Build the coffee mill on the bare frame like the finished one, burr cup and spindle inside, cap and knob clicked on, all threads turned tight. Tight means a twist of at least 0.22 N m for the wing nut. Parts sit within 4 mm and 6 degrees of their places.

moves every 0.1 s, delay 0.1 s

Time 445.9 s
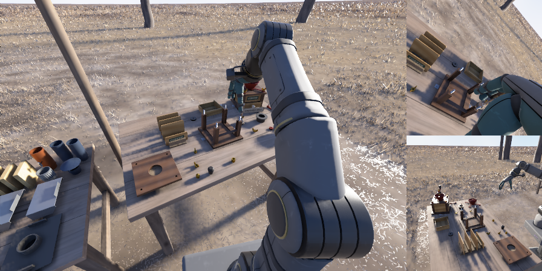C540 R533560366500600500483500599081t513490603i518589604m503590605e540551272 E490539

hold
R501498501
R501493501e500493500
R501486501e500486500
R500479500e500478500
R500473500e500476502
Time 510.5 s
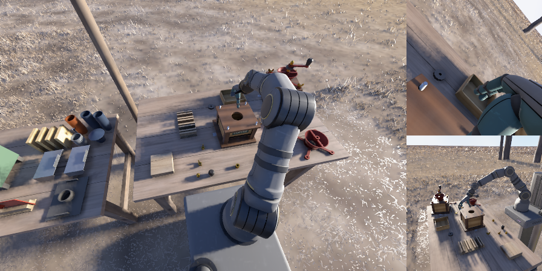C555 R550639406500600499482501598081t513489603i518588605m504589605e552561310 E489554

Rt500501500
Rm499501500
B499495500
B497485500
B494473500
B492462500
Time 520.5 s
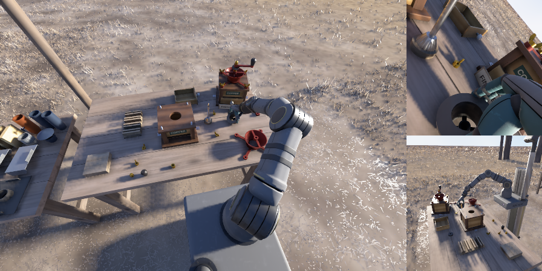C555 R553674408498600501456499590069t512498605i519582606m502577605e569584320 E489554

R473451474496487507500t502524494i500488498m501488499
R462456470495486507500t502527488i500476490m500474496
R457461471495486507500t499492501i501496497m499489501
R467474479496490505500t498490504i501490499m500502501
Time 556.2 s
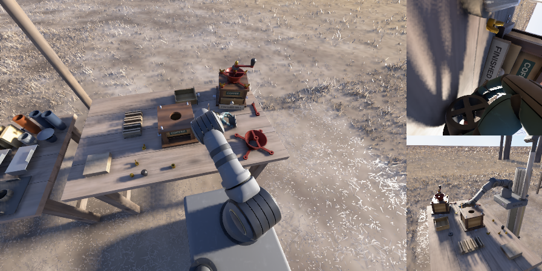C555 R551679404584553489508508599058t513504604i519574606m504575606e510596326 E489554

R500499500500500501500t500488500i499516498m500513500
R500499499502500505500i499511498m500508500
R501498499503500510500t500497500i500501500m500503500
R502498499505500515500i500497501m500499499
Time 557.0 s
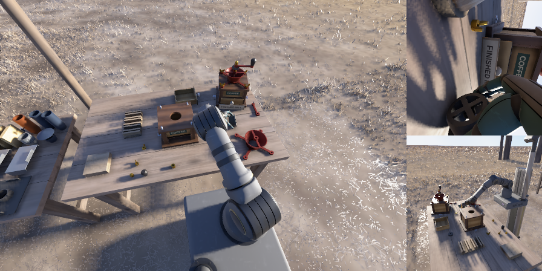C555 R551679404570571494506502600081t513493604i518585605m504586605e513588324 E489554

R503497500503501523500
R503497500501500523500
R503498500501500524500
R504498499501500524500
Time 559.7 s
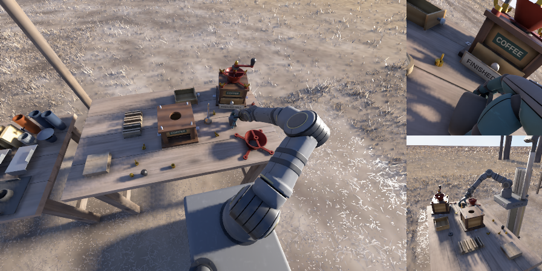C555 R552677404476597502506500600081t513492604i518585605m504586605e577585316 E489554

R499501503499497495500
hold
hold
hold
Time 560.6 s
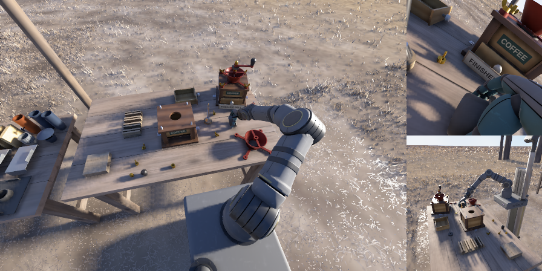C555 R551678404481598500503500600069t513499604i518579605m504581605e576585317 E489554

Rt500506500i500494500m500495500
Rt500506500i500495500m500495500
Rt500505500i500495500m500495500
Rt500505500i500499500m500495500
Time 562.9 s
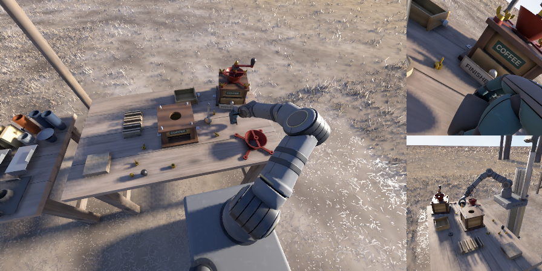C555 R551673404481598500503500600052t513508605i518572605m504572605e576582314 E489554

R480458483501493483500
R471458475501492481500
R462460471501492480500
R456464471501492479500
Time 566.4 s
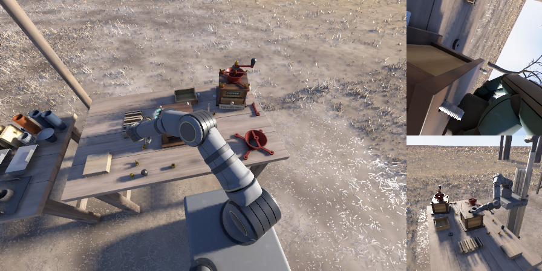C555 R463647385578544544451500587052t513508605i518572605m504572605e503584316 E489554

R502501500499500502500
R502503501498500503500
R502502501498500503500
Rt500538489m501486498
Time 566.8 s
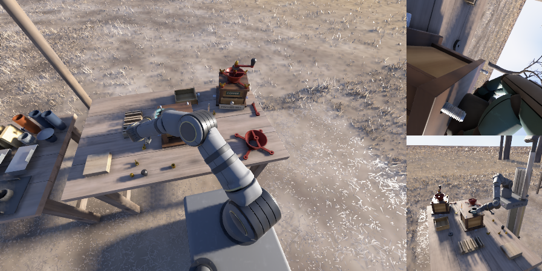C555 R463648385578546543451500587052t513508605i518572605m504572605e504584317 E489554

hold
hold
R501499500t500520497i499486499m500493499
Rt501500500i499500500m499500500
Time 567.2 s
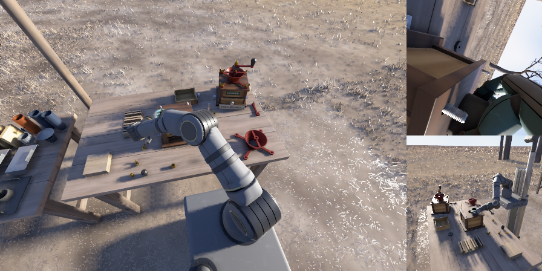C555 R463648386577547543451500587052t512508605i518572605m505573605e504584317 E489554

Rt501499500i500501500m499501500
Rt500499500i500502500m500502500
Rt500499500i500502500m500502500
Rt500498500i500503500m500503500
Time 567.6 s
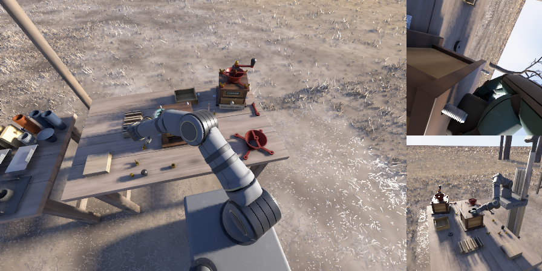C555 R463648386577547543451500587058t514504605i518575605m504575605e504584317 E489554

Rt500491499i500508500m500508500
R500499499t499488500i500512500m500513500
R493494495t499486499i500512499m499512500
R484489490
R478485487t500496499
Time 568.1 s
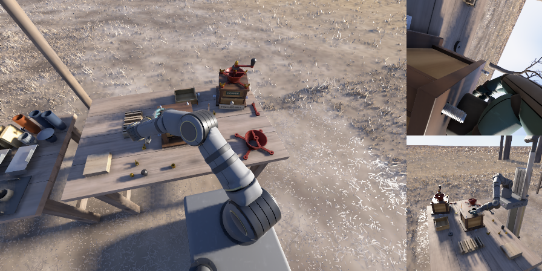C555 R463648385577547543451500587081t513493604i518587605m504586606e503584317 E489554

R477485486499501501500t500499500
R483483491498505504500
R491483496496510508500
R500482502495515511500
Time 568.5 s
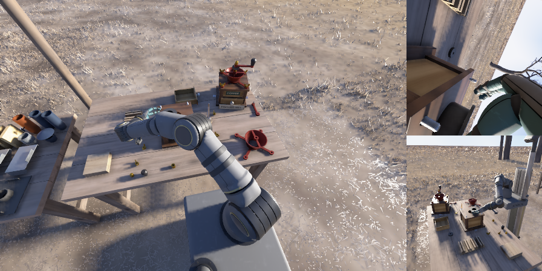C555 R455643381577549541453500588081t513489603i518589604m503589606e499585314 E489554

R505483505495517512500
R509484507495518513500
R512486508496518514500
R514489510497518514500
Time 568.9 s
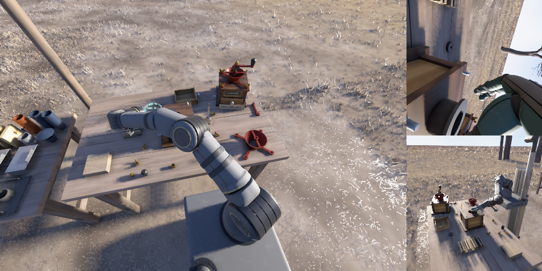C555 R456637382575563520474500596081t513489603i518589604m503589606e499587314 E489554

R515490511498518514500
R516492511498518514500
R516493510499518514500
R517495510500518514500
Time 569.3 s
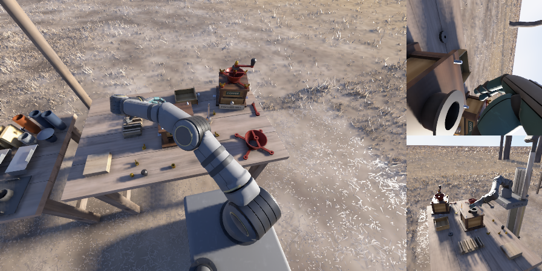C555 R460634384567574505493500600081t513489603i518589604m503589606e499588315 E489554

R517496511501519514500
R517497511502519515500
R518497510502518515500e513499511
R518498510503518514500
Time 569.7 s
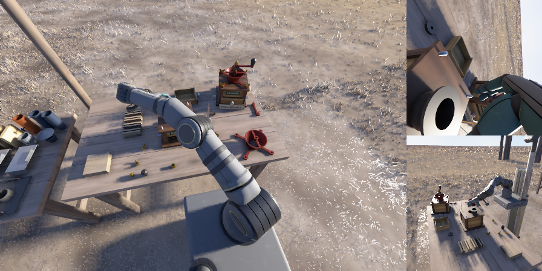C555 R465633387552585492516500599081t513489603i518589604m503589606e501589318 E489554

R518499509504518514500
R517501509505518513500
R515502508506518513500
R508504503506518513500
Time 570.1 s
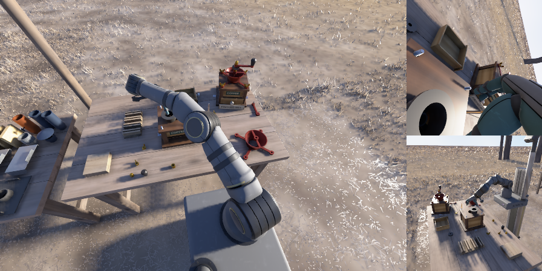C555 R470633390534593486537500593081t513489603i518589604m503589606e507587321 E489554

R499504497507518513500
R492504492507518512500
R489503491508518512500
R488503490508518511500
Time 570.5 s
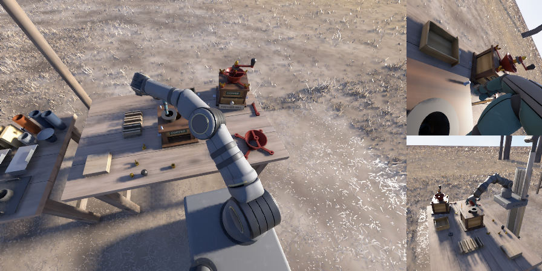C555 R470635390516598489557500582081t513489603i518589604m503589606e510585322 E489554

R488503491509518511500
R491505492507514508500
R494507495506510506500
R498506497
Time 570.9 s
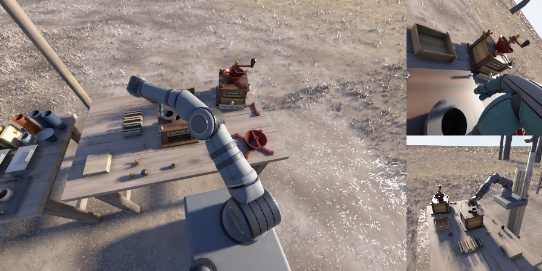C555 R465637387501600498574500567081t513489603i518589604m503589606e509584321 E489554

hold
hold
hold
R500507500500500499500
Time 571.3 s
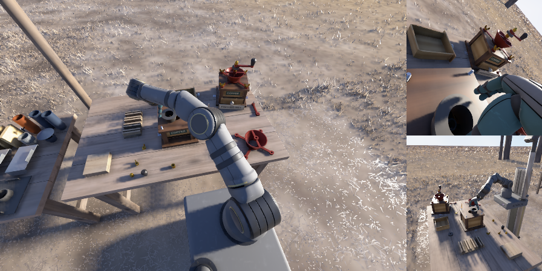C555 R464638387499600500576500565081t513489603i518589604m503589606e510584321 E489554

R499515500501500498500
R499519500
R500517500
R501510500
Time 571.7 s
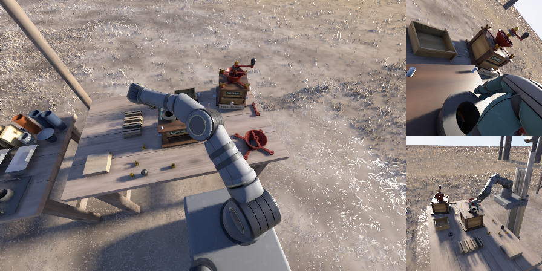C555 R464644387501600501576498565081t513489603i518589604m503589606e508587321 E489554

hold
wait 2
Rt500507501i500497501m500498500
Rt500509501i500495501m500496500
Rt500508501i500497501m500496500
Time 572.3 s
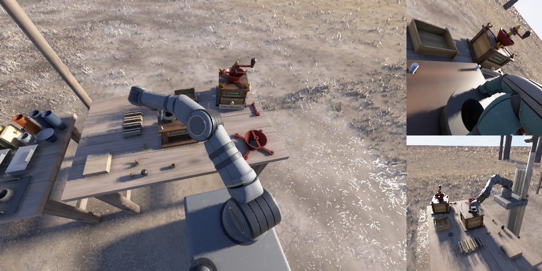C555 R464645387501600501576498565081t513493604i518588605m503588605e508587321 E489554

Rt500501501i500502500m500496500
Rm500496500
Rm500496500
Rt500501500m500495500
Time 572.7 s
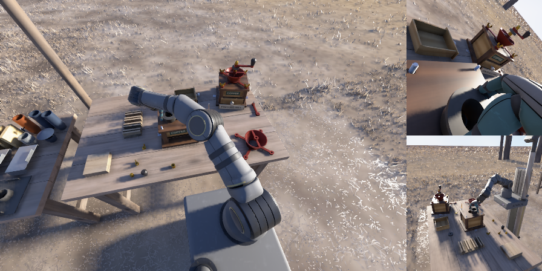C555 R464645387501600501576498565081t513493604i518589604m503583605e508587321 E489554

Rt500501500m500495500
R500500500m500495500
R500500500m500495500
Rt500507502i499496502m500499500
Rt500519503i499489503m500497500
Rt501530502i499483504m500493500
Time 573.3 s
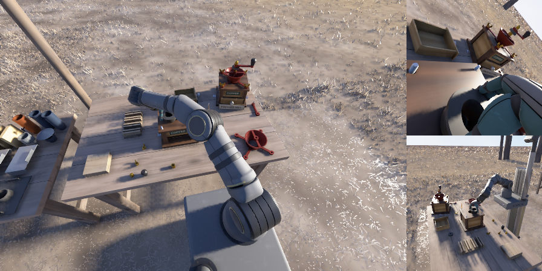C555 R464645387501600501576498565077t513494604i518587605m503578605e508587321 E489554

Rt501531500i499482503m500490499
Rt501528500i499481503m501489499
Rt500526500i499481503m501489499
hold
hold
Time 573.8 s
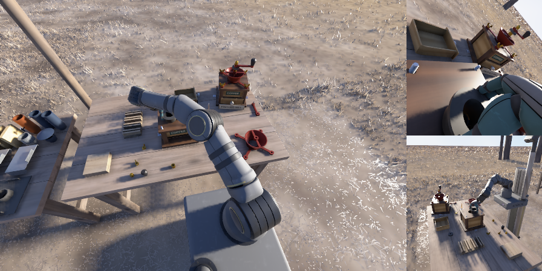C555 R464645387501600501576499565070t513499605i518585605m503578605e508587321 E489554

hold
R504500503
R507499506
R510499509
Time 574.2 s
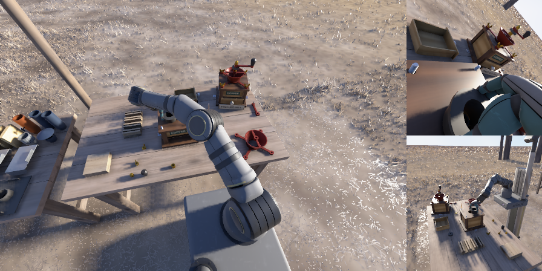C555 R464645387501600501576499565069t512499605i518584606m503578605e509587322 E489554

R511499510
R508499507
hold
R502499501
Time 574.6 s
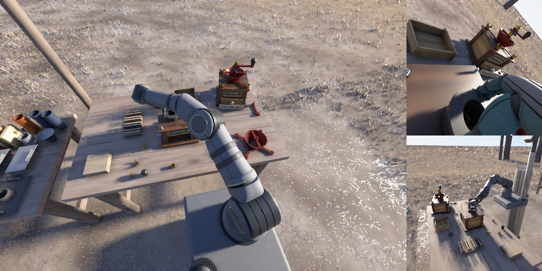C555 R467645390501600501576499565069t512499605i518584606m503578605e510587322 E489554

hold
hold
R503499503
R506499506
R509499508e504504505
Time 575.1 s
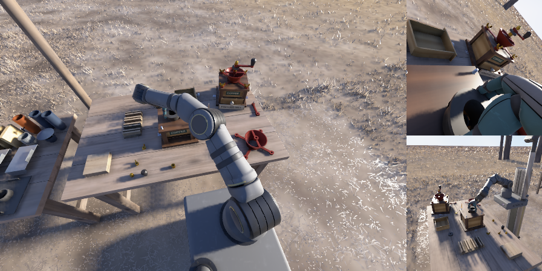C555 R467645390501600501576499565069t512499605i518584606m503578605e510587322 E489554

R509499509
R507499506t502526500i499485502
hold
R501500500
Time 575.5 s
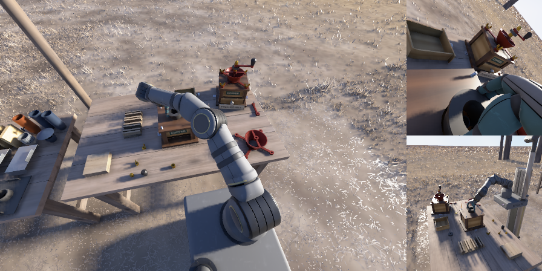C555 R470645393501600501576499565069t512499605i518583606m503578605e512588323 E489554

R501502500
R501505500
R502508500
R503510499t498526500
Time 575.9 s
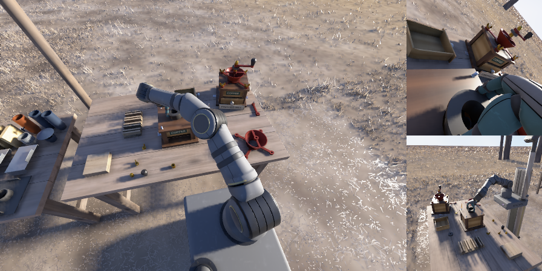C555 R470646393501600501576498565068t514499605i519582606m503577605e512588324 E489554

R504511499
R504509499
Rt495526500m501494500
hold
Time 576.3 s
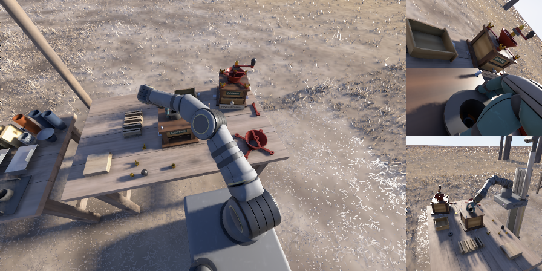C555 R470648393501600502576498566067t517499605i520583606m503574605e512589324 E489554

Rt493526500m501495500
Rt497527500i497485503m500495500
hold
R504503499
R503502500
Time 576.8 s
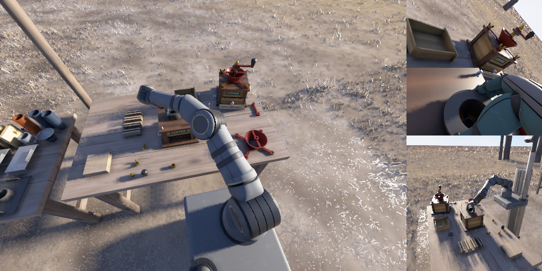C555 R470648393501600502575498566068t518499605i521585606m503574605e512589324 E489554

R502500500
R501498500
R501497500502501502500
R502497499504500504500
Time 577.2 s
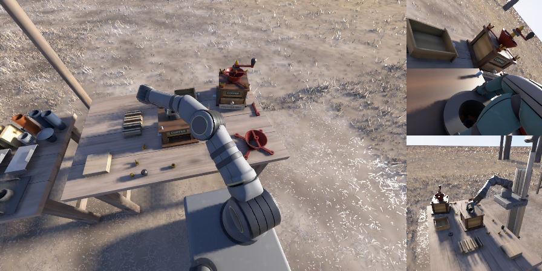C555 R469648393502600501575498566067t517499605i521584606m503574605e510590323 E489554

R503496499506500506500
R504496498507500507500t499526500i497484502m501494499
R504496499506500507500
R503496499505500506500
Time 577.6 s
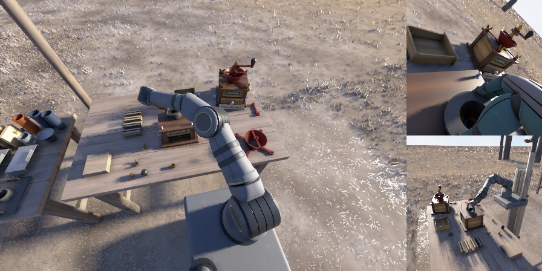C555 R469647393496600508576498565067t516500605i520584606m502575606e514586323 E489554

R503496499505500506500
R503496499506500506500
R503495499507500506500t501527500i497485502
R503495498507500506500
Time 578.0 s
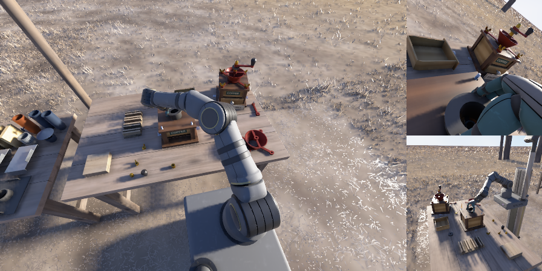C555 R469647393489598515576498565067t516499605i520583606m502575605e518581323 E489554

R503495498506500506500
R503496498505500505500
hold
hold
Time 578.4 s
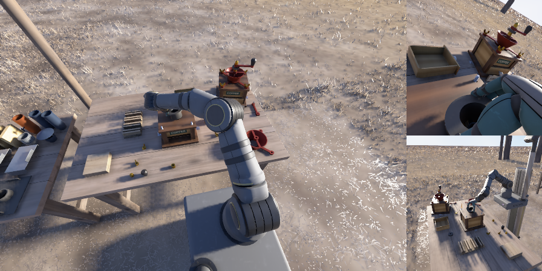C555 R469646393482596523576499565066t516500606i520581607m501575605e521577322 E489554

Rt501526500i497489502m503492499
hold
hold
R502496499503500502500
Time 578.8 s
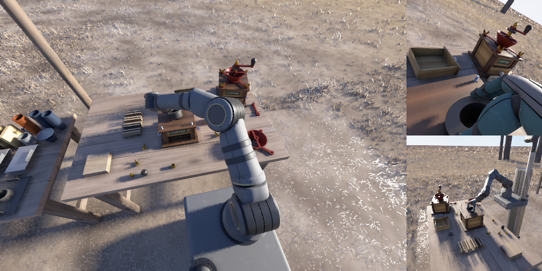C555 R469646393481595524576499565065t517501606i520581607m501576605e522576321 E489554

R503495497506500505500e509491497
R504495497509500507500e511488496
R503497497511500508500e509489495
R502498498512500508500
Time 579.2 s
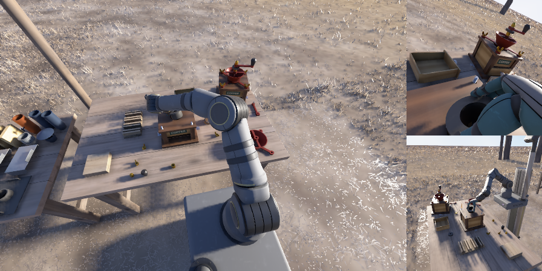C555 R470645393476592531576498565065t516502606i520581607m501577605e525573320 E489554

R502498498513500509500
R502498498513500509500
R502499498514500510500
R501501498513500509500e505498501
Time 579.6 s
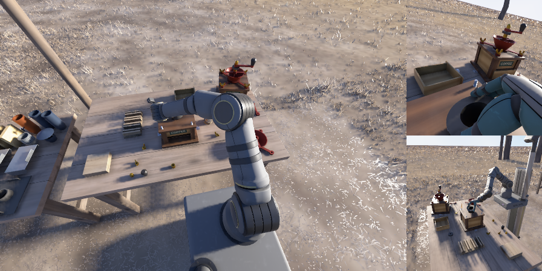C555 R470644393468584544576496564064t516502606i520581607m501577605e526570318 E489554

R501502498511500507500e524518519
R501501498509500506500t502524499i496489501m503489499e536534530
R503498501508500506500e539541530
R503496501506501505500i496488501m502488499e526529519
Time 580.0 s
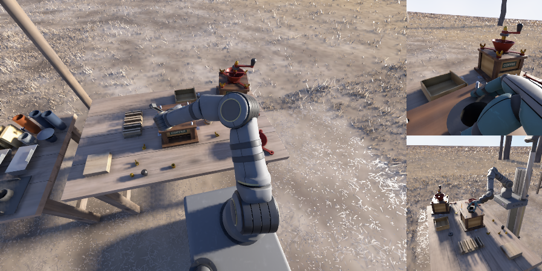C555 R469645392460573556577493564062t517503606i520580607m502576605e535578325 E489554

Rt501524498e513515509
R502497500t501524498i498498500m503487499
hold
hold
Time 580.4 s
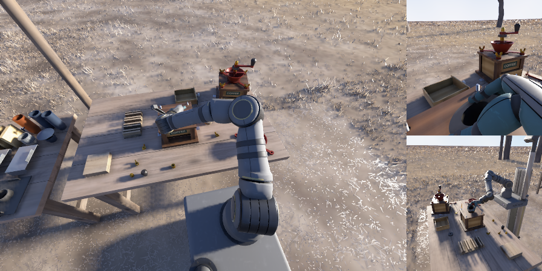C555 R470644393458569559577493563057t517504606i518570608m501577605e538582328 E489554

R498498503500500500500
R496498505501500501500
R493498506t500524498i498502500m504485499
R493498506502500501500
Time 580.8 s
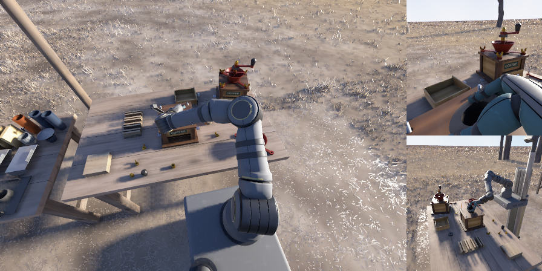C555 R468644394457568560578493563057t517505606i518571608m501578605e537583328 E489554

R496498502504499503500e506519508
R501499499507499506500t500523498i498500499m503486499e520535513
R504499497510500509500m503484499e527548515
R505498497511500510500e524550512
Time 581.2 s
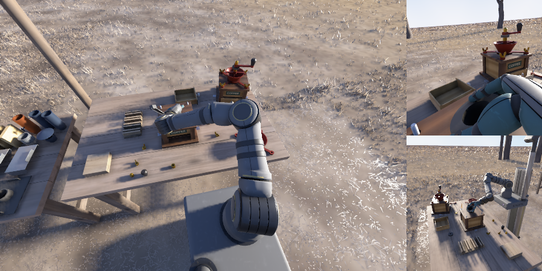C555 R467644395453561564577493563058t515505606i518573608m501578605e542593331 E489554

R504498496512500509500e522547507
R504498496511500509500e518544504
R503499496509500507500e513533501
R503498497506500505500e507521501
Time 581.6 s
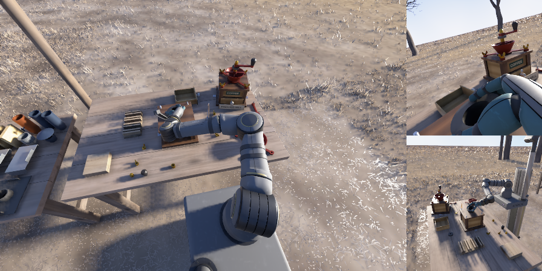C555 R468644394448547571578493562058t515505606i518573607m501578605e549609333 E489554

R502499498
R501497500501500501500t503522498
hold
hold
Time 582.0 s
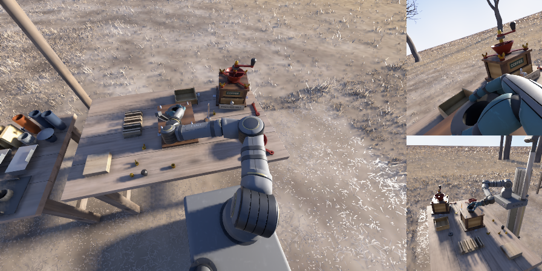C555 R468643394447544573579493561058t515505606i518573607m501578605e549611333 E489554

R500498499
hold
R499498499499500499500
R497499499
R497499499499500499500
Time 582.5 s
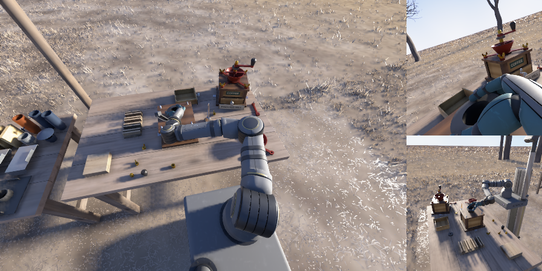C555 R468643393447544572579493562058t516505606i518573607m501578605e549611333 E489554

hold
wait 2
R501500500
R501504500e500506500
R501508500e500510500
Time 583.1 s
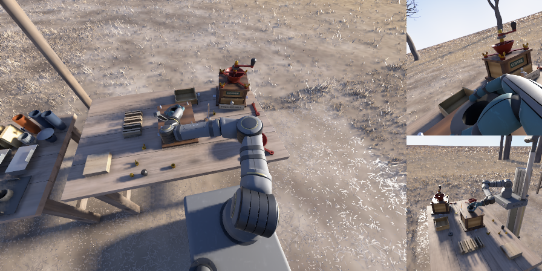C555 R467643393447545572578493562058t516505606i518573607m501578605e548611333 E489554

R501507500e500510500
hold
hold
hold
